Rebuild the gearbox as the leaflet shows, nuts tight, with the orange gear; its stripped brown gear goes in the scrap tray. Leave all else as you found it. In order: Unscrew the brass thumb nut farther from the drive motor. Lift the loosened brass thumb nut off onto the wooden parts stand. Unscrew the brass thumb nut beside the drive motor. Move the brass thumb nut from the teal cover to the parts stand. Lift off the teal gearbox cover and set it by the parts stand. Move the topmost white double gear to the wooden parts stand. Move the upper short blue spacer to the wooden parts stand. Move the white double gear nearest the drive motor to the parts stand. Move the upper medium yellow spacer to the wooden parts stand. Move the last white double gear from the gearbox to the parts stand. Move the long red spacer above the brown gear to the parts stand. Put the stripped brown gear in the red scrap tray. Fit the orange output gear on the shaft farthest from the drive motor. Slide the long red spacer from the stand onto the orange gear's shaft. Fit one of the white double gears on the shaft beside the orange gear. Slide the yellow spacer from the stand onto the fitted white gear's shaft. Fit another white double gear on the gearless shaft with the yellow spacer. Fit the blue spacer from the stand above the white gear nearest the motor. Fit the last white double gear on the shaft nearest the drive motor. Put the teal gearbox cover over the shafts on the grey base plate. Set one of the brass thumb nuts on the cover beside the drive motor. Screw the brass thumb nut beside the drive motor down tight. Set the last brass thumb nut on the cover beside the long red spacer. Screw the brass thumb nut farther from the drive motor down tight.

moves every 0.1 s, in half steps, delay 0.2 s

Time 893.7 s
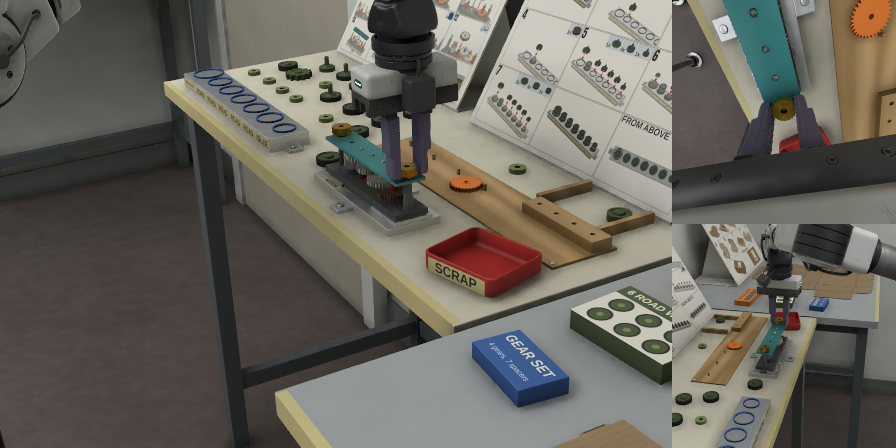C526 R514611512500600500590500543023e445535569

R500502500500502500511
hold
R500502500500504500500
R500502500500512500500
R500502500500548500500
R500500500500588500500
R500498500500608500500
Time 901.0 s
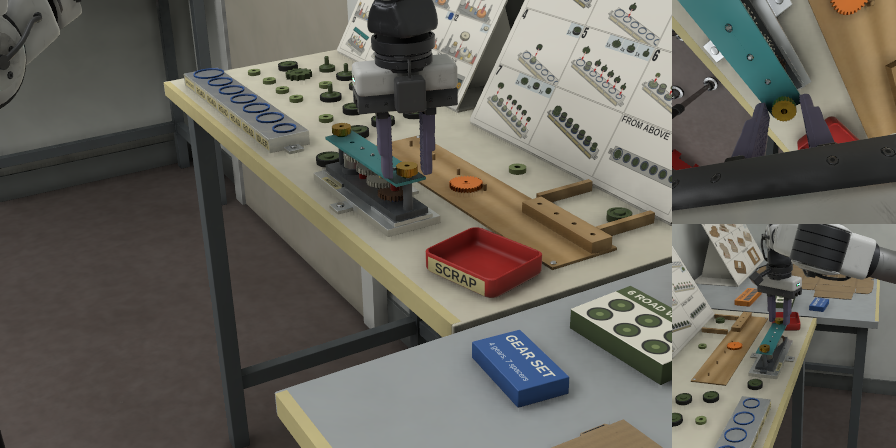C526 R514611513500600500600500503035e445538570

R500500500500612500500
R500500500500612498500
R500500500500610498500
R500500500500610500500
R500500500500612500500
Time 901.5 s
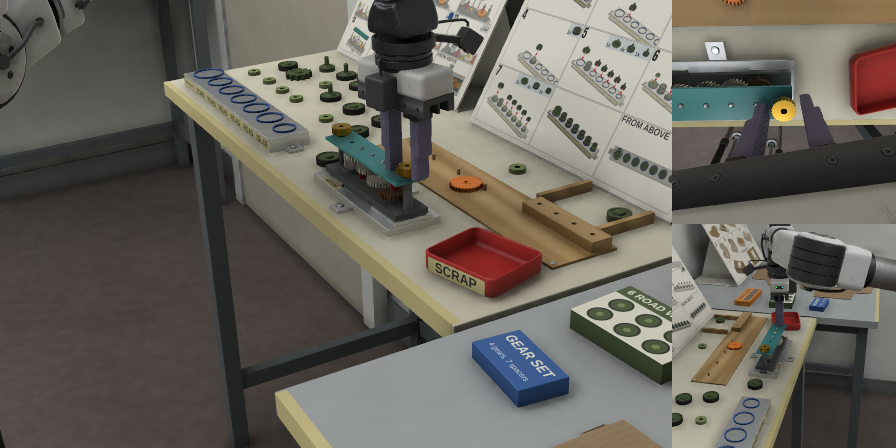C526 R514611513500600500555500416035e446544572

R500500500500612500500
R500500500500612500500
R500500500500610500500
R500500500500610500500
R500500500500612500500
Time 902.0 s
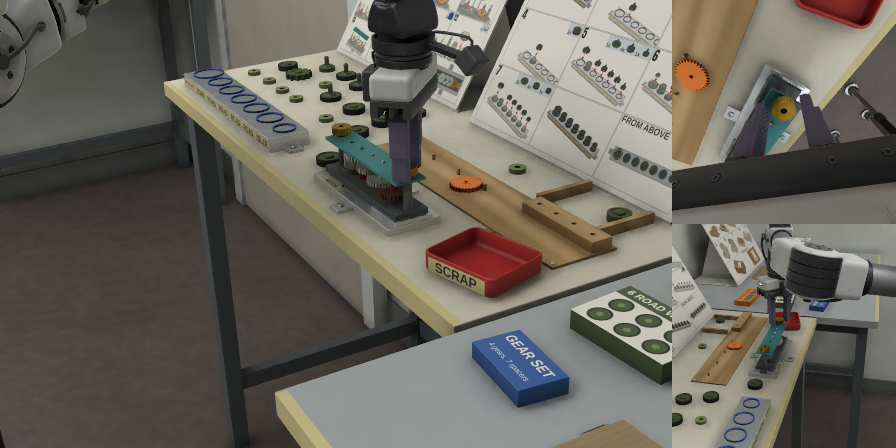C526 R514611513500600500457500410035e447549573

R500500500500612500500
R500500500498612500500e504524501
R500500500500610500500
R500502500500610498500
R500500500500612498500
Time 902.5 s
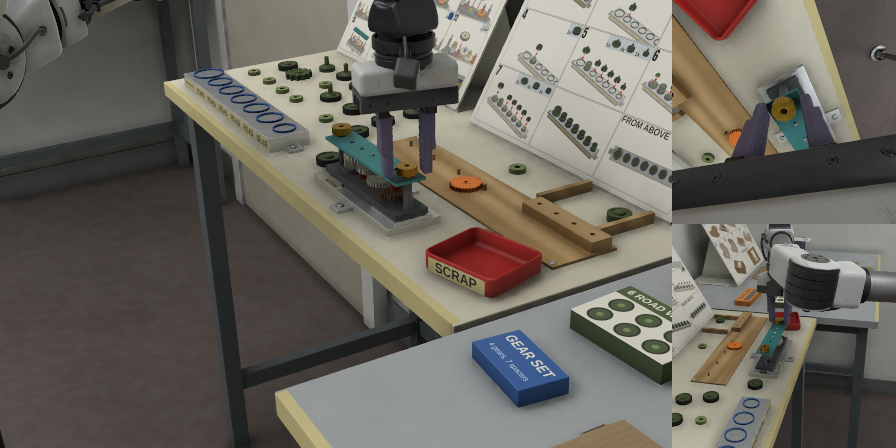C526 R514611513500600500400500499035e447555574

R500500500500612500500
R500500500500612500500
R500500500500610500500
R500500500500610500500
R500500500500612500500
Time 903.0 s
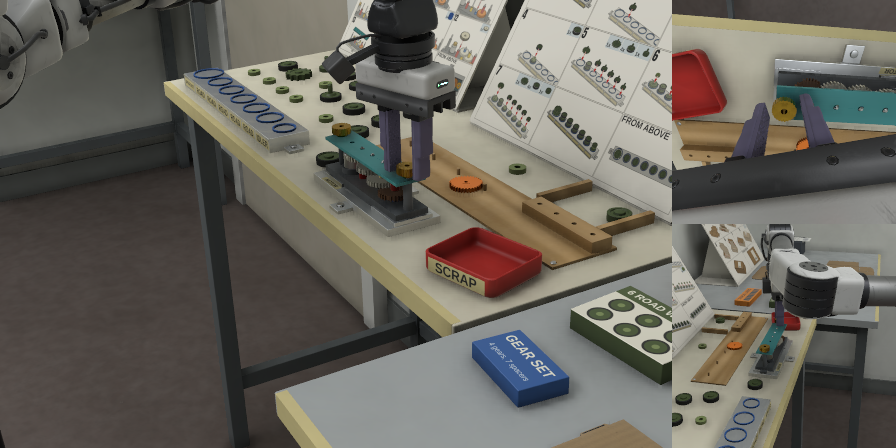C526 R514611513500600500439500579035e447558574

R500500500500604500480
R500500500500566500500
R500500500500526498500
R500500500500506498500
R500500500500494500500
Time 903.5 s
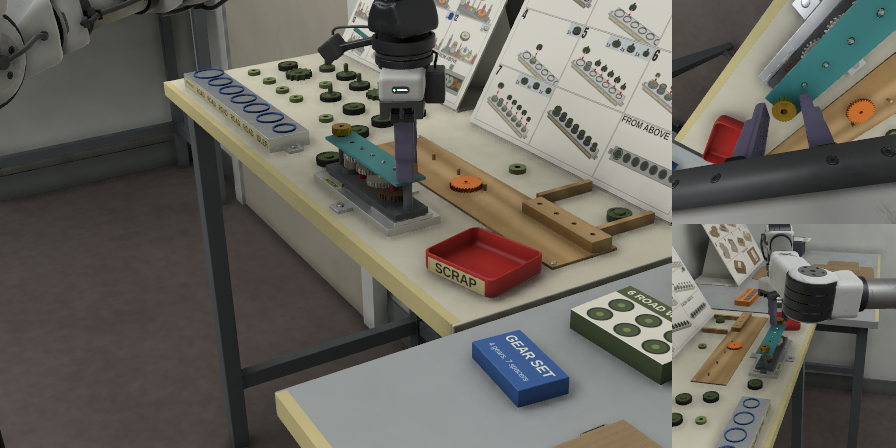C526 R514611513500600500514500599034e448560574

R500500500500456502500
R500500500500414500500
R500500500500392500500e498496501
R500500500500388502500
R500500500500388502500
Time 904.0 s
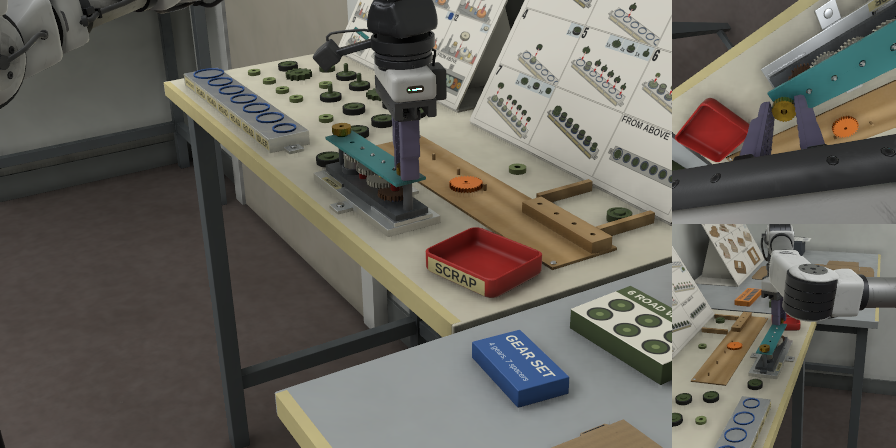C526 R514611513500600500474500597024e447559574

R500500500500388500500
R500500500500388500500
R500500500500388502500
R500500500500388502500
R500500500500388500500e498494501
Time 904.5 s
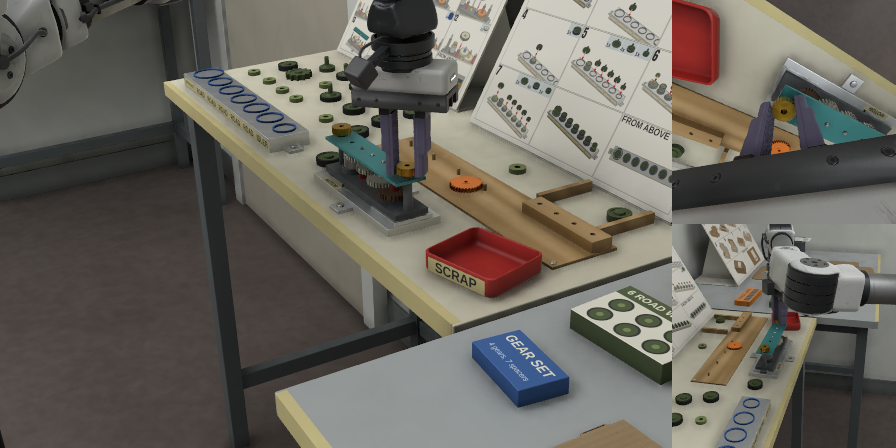C526 R514611513500600500404500528024e447556574

R500500500500388500500
R500500500498388500500
R500500500498388500500
R500500500500388502500
R500500500500388502500
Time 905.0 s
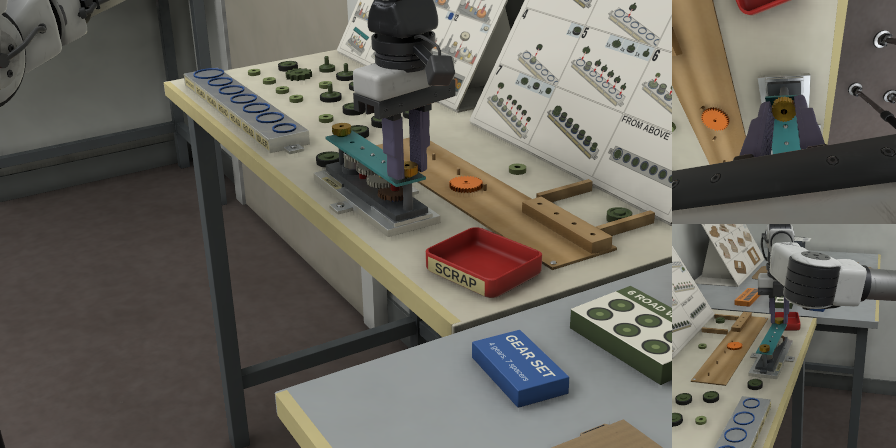C526 R514611513500600500434500425024e447552573

R498500500500388500500
R498500500500388500500
R500500500498388501500
R500500500498388501500
R500500500500388500500
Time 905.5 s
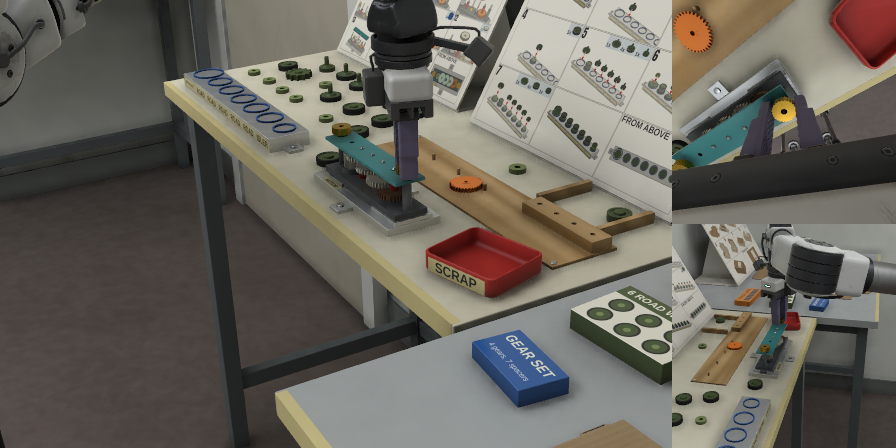C526 R514611513500600501520501402024e446548573

R500500500500388500500
R500500500500388500500e497484497
R500500500500388500500
R500500500500388500500
R500500500500388500500
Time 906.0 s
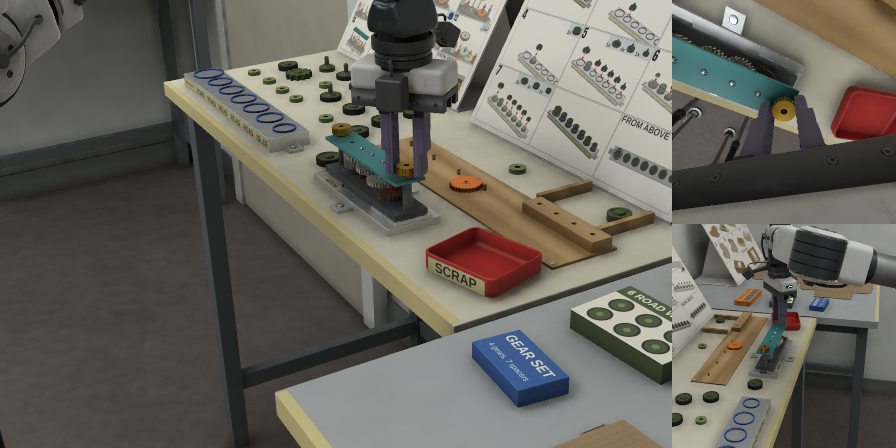C526 R514611513500600500594500466024e446542571

R500500500500396500500
R500500500500434500500
hold
R500502500500496500500
hold
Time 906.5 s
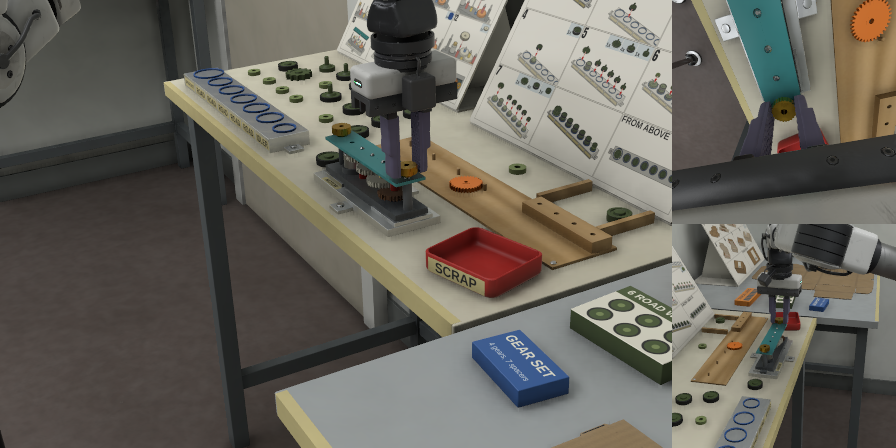C526 R514611513500600500590500544024e445536569

hold
R500502500500500500510
R500502500500502500500
hold
R500502500500510500500
R500500498500546500500
R500498500500586500500
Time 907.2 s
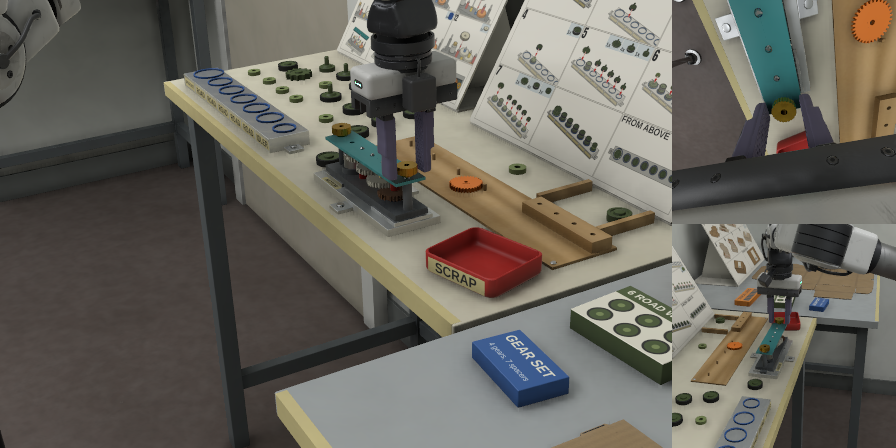C526 R514611513500600500590500543034e445536569

R500500500500608500500
R502500500500612500500
R500500500500610500500
R500500500500610500500e502530509
R500500500498612500500
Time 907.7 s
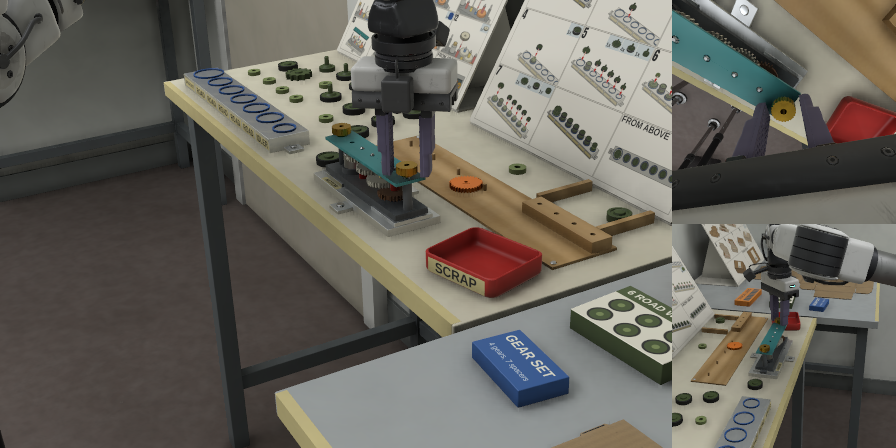C526 R514611512500600500593500463034e446541571

R500500500500612500500
R500500500500612498500
R500500500500610498500
R500500500500610500500
R500500500500612500500
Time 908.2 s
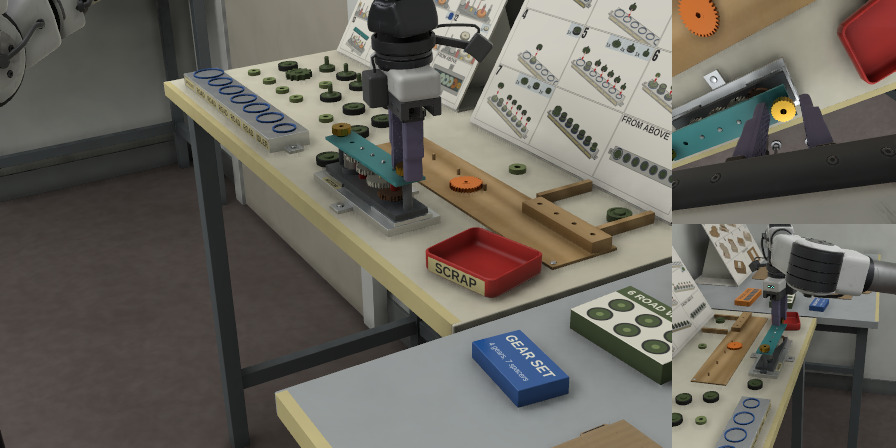C526 R514611512500600500517500401034e446547573

R500500500500612500500
R500500500500612500500
R500500500500610500500
R500500500500610500500
R500500500500612500500
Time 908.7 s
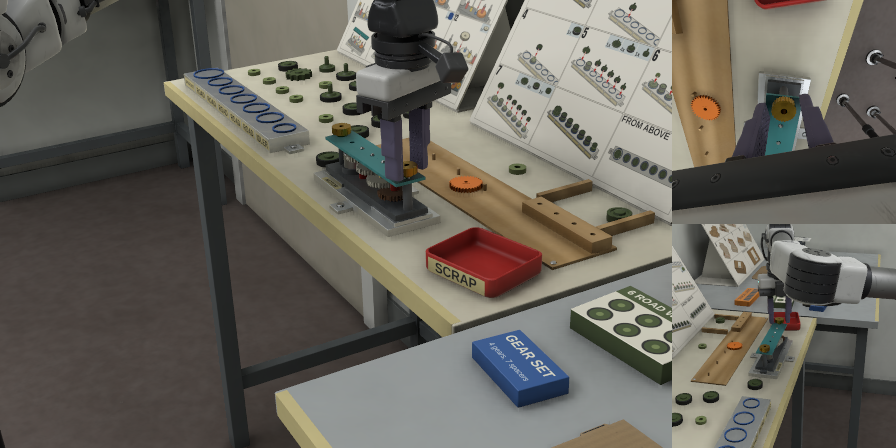C526 R514611512500600500425500434034e447552573

R500500500500612500500e501522502
R500500500500610500500
R500500500500610500500
R502500500500612498500
R500500500500612500500
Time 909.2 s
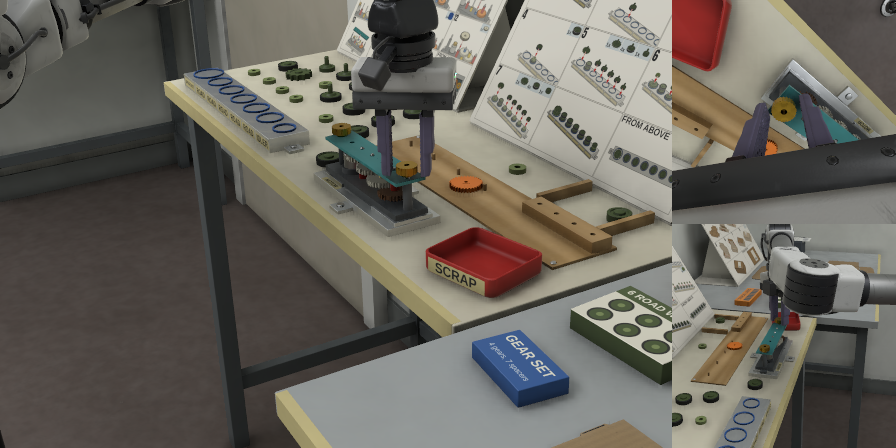C526 R514611513500600500404500529034e447556574

R500500500500612500500
R500500500500612500500
R500500500500610500500
R500500500500604500481
R500500500500566500500
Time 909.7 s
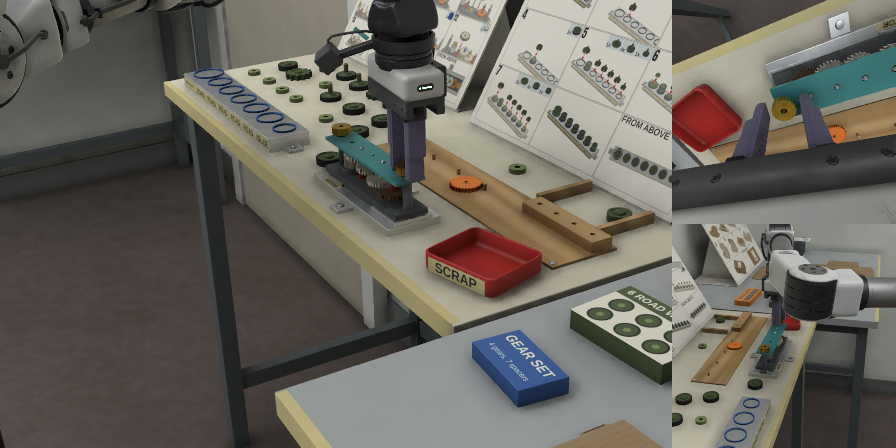C526 R514611513500600500475500597034e448559574

R500500500500526500500
R500500500500506500500
R500500500500494500500
R500500500500456500500
R500500500500414500500
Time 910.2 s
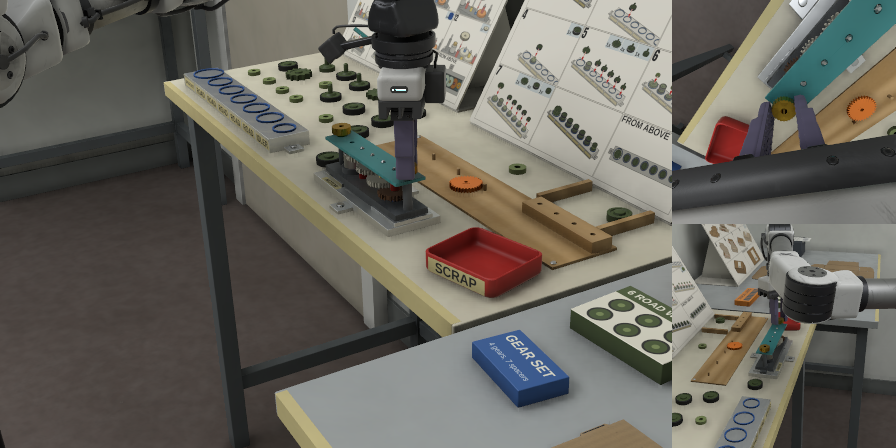C526 R514611513500600500513500599024e448560574

R500500500500392500500e498496501
R500500500500388500500
R500500500500388500500
R500500500500388500500
R500500500500388500500
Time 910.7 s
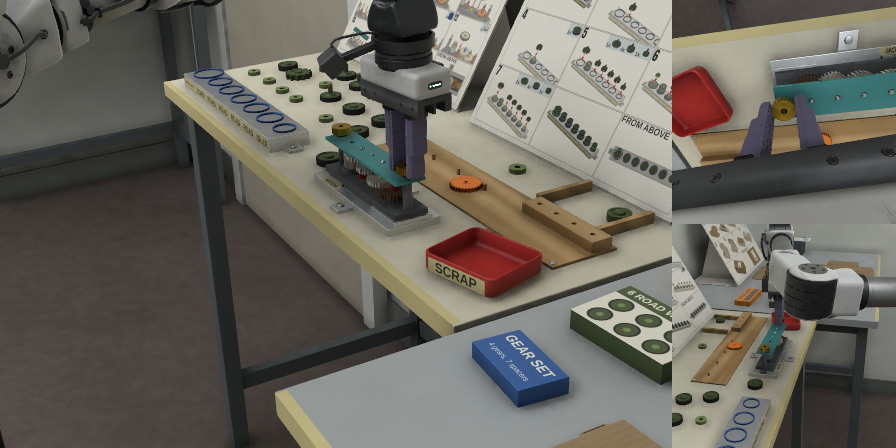C526 R514611513500600500438500578024e447559574

R500500500500388502500
R500500500500388502500
R500500500500388500500
R500500498500388500500e498494501
R500500498500388500500
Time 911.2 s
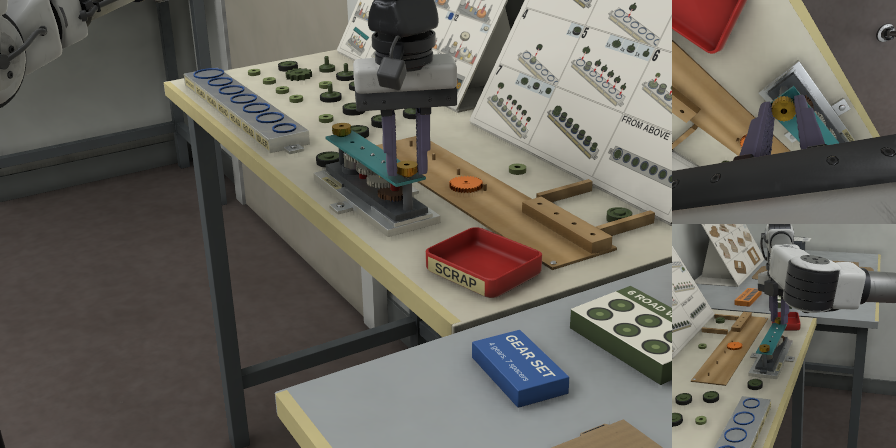C526 R514611513500600500401500487024e447555574

R500500500500388502500
R500500500498388501500
R500500500500388500500
R500500500500388500500
R500500500500388500500
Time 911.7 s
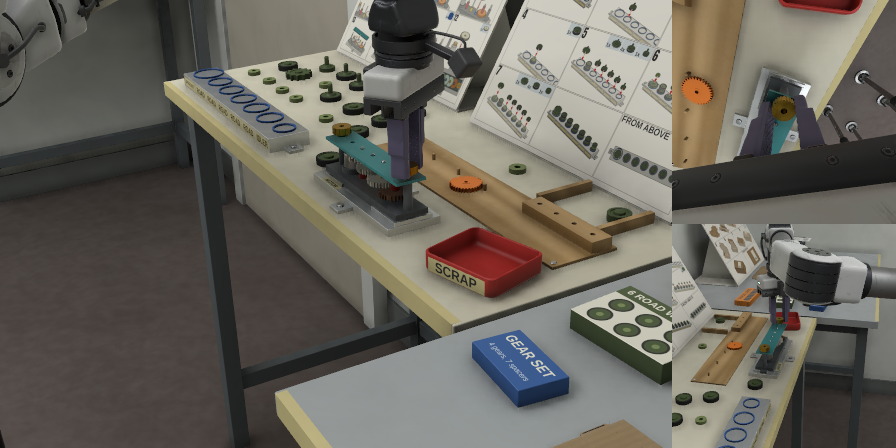C526 R514611513500600500460500409024e447552573

R500500500500388500500
R500500500498388500500
R500500500498388500500
R500500500500388500500
R500500500500388500500
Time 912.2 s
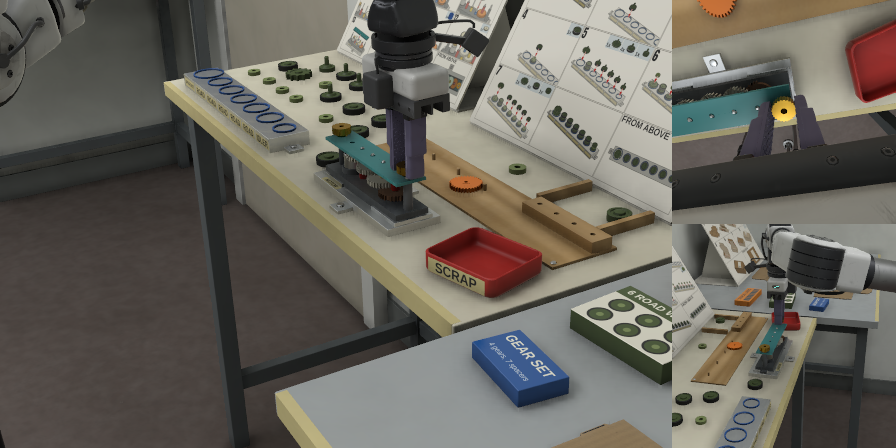C526 R514611512500600500557500418024e446546572

R500500500500388502500e499486496
R500500500500388502500
R500500500500388500500
R500502500500396500500
R500502500500434500500
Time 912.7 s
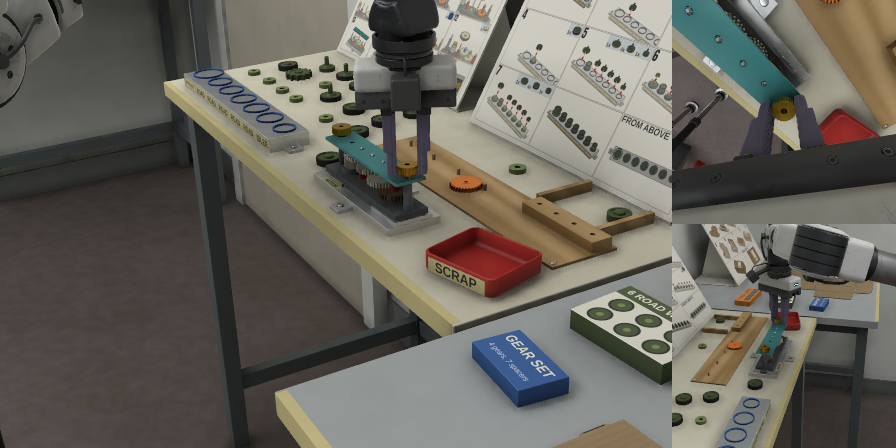C526 R514611512500600500599500517024e446539570

hold
R500500500500496500500
hold
hold
R500498500
R500494500
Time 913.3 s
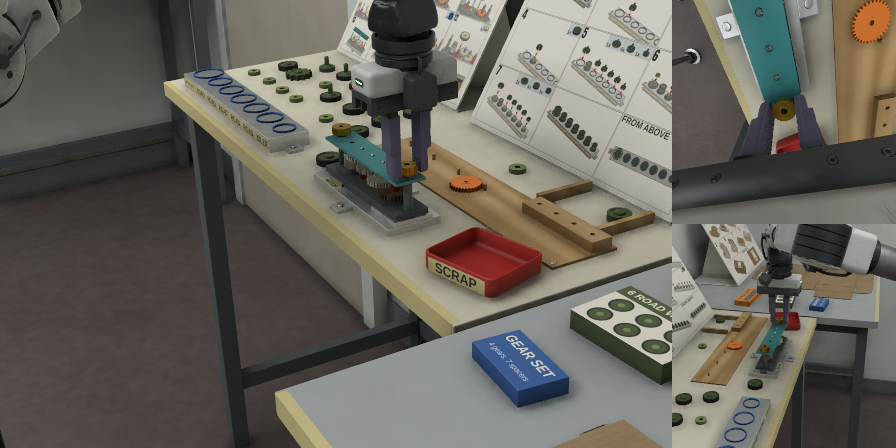C526 R514611513500600500589500545024e445536570

hold
hold
hold
R507484504500530500500
R518470510500562500500
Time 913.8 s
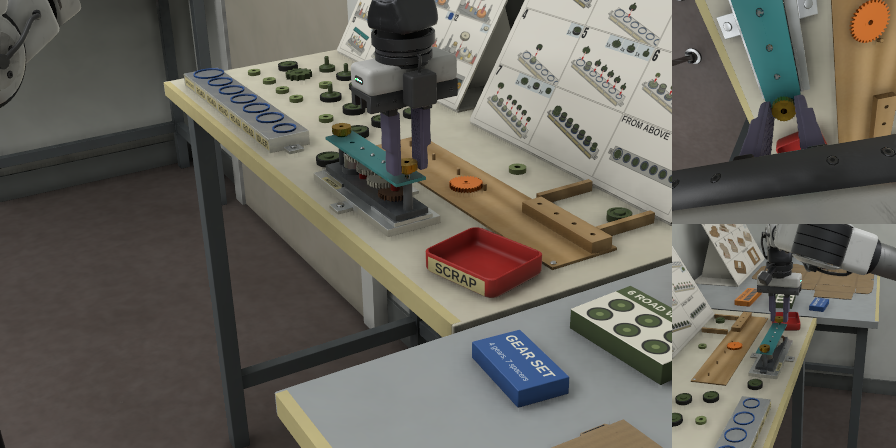C526 R514610513500600500590500545024e445536570

R535474518500586500500
R548490523500600500500
R557498528500608500500
R557500530500610498500
R555500529500612498500
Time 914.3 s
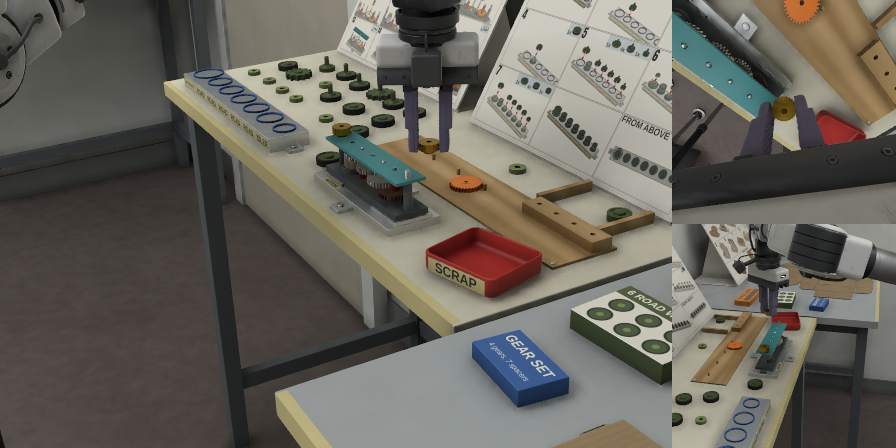C526 R522605517499600500598500479024e448540569

R555500529500612498500
R557502528500610498500
R555504527500610498500
R553514527500610498500
R548524523500610498500
